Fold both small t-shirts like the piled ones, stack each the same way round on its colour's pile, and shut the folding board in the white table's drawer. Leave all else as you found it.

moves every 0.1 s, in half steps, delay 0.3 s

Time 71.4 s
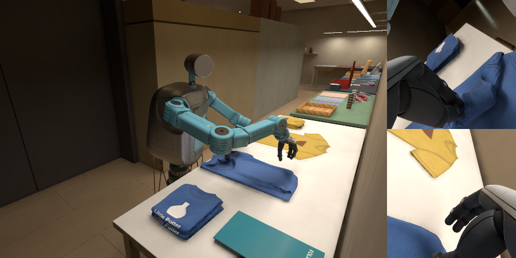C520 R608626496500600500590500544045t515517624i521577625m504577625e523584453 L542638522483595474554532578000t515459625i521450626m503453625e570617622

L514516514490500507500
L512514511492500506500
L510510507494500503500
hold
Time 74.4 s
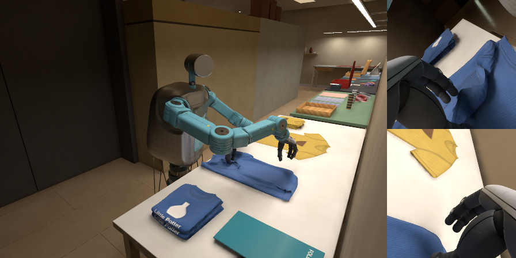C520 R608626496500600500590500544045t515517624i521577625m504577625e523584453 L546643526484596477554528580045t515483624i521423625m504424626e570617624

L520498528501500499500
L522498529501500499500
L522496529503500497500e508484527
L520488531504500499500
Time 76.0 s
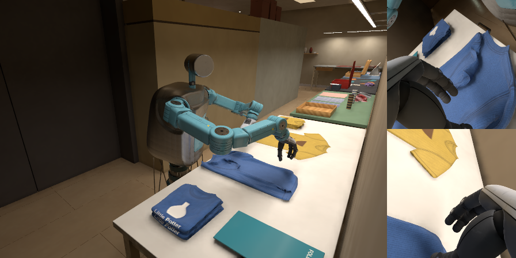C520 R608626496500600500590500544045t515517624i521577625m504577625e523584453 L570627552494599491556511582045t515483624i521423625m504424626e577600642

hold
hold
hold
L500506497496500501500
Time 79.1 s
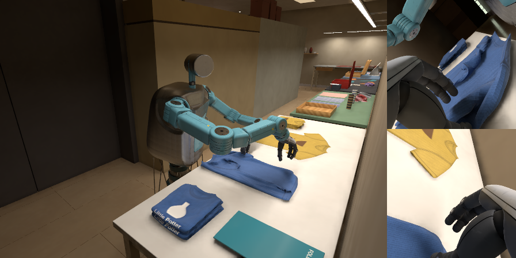C520 R608626496500600500590500544045t515517624i521577625m504577625e523584453 L571644551474588461550547573043t515482624i521423625m504424626e565616648

L509504528t501507500
L509504528t501507500
L506504528
L503504525
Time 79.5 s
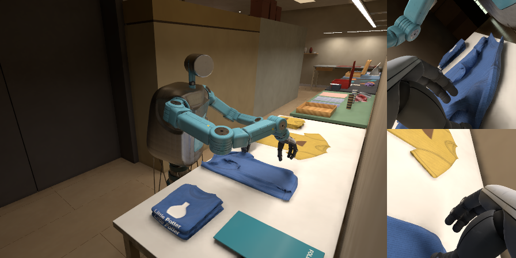C520 R608626496500600500590500544045t515517624i521577625m504577625e523584453 L573644556474588461550547573044t515482624i521423625m504424626e564615651

L505504521
L505504518t501507501
L504504513
L502504507
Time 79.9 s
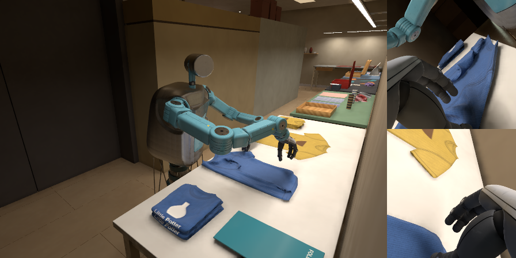C520 R608626496500600500590500543045t515517624i521577625m504577625e523584453 L575644561474588461550547573044t515483624i521423625m504424626e563614655

hold
hold
hold
L501498501503500500500t500498500i500504500m500505499
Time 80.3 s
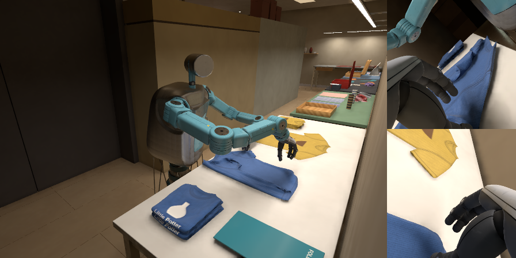C520 R608626496500600500590500543045t515517624i521577625m504577625e523584453 L575644563474588461550547573044t515483624i521423625m504424626e563613656

L503490503506500497500t500496500m500505500
L506478503508500494500i500504501m500504500
L509468503510500493500i500501500m500501500e520472502
L513468501515502490500t501491498i499505499m500503499
L516472501518506487500t500499500i500501500m499500500
L516478501521510484500m500499500
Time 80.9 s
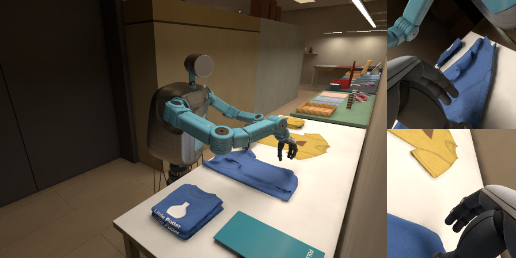C520 R608626496500600500590500544045t515517624i521577625m504577625e523584453 L576641564476591465551542575037t515480625i521427625m504428625e565610656

L514484500522512483500
L516488501522512483500
L516490501519512483500
L513490501518512484500
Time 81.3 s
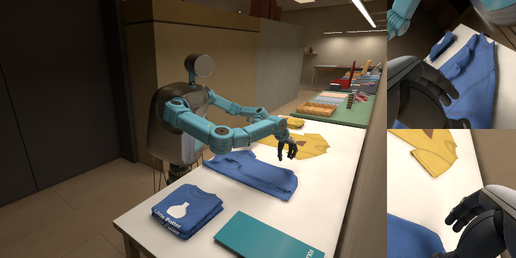C520 R608626496500600500590500543045t515517624i521577625m504577625e523584453 L580636565485597479559525577034t515478624i521429625m504428625e572604652

L511492503517510488500
L510494501513506490500
L506498500507504493500
L503498500504504496500
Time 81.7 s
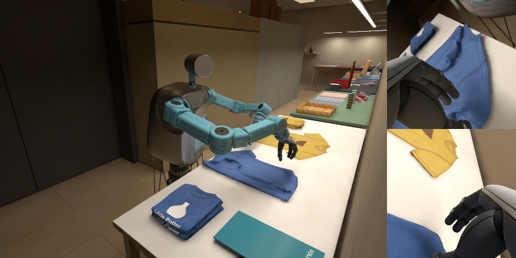C520 R608626496500600500590500543045t515517624i521577625m504577625e523584453 L583634566496600495567507573035t515478624i521428626m504428625e576600646

hold
hold
hold
R506506503500496500500t500505500i500495500m500495500 L499504499500498500500
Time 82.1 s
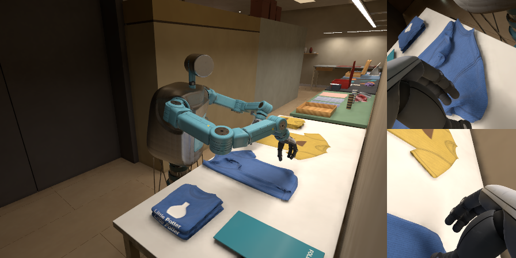C520 R608626496500600500590500544045t515517624i521577625m504577625e523584453 L585633566500600500570500571035t515478624i521428626m504428625e577598645

R511514505500494500500 L496508499500496500500
R517522508500490500500t500505500i500495500m500495500 L494514497500496500500
R523528511500484500500i500499500m500499500 L494518497500494500500
R527536512500480500500t500508499i499495499m500497499 L493522496500492500500
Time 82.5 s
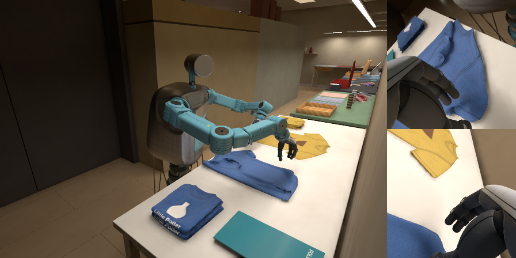C520 R609627497500600500589500545041t515519624i521575625m504574625e524584455 L584634566500600500569500572035t515478624i521428626m504428625e577599645

R531542514500480500500t500499500i499500500m500499500 L491526497500492500500
R529544514499482499500t500505499i500496499m500497499 L491530497500494500500
R521544510499486499500t500497501i500501501m500501501 L494530497500494500500
R513544504500492500500 L496530499
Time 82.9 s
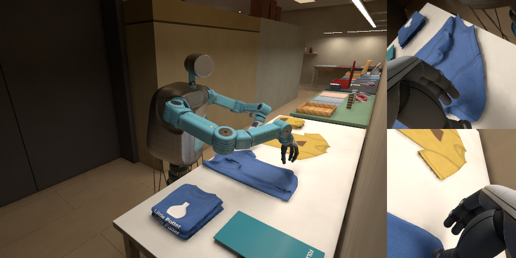C520 R614633499500600500583500555030t515525624i521570625m504570625e529588461 L583638565500600500566500575035t515478624i521428626m504428625e576601646

R507542501 L497528500
R501534501t500499500 L500524500
R500524500 L500518500
R500516500 L500512500
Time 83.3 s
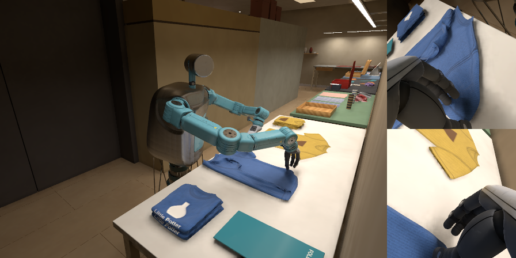C520 R618643501500600500578500563033t515523624i521571626m504571626e532592467 L582644565500600500563500578035t515478624i521428626m504428625e574604647

R500512500 L500508500
L500506500
R500506500
hold
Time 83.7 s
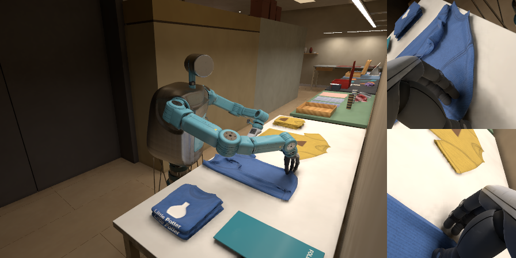C520 R618647501500600500578500562033t515522624i521571626m504571626e532594468 L582647565500600500563500577035t515478624i521429625m504428625e573605647

L500506500500500500500
Rt501503500i500496499m500496499 Lt500497500i500502500m500502501
R499506499t501505500i500494499m500494499 L499504499t500495500i500504500m500504500
Ri500494500m500494500e497496494 L497504497t500495500i500504500m500504500
R497506497t500505500m500495500 L499506496t500495500i500505500m500505500
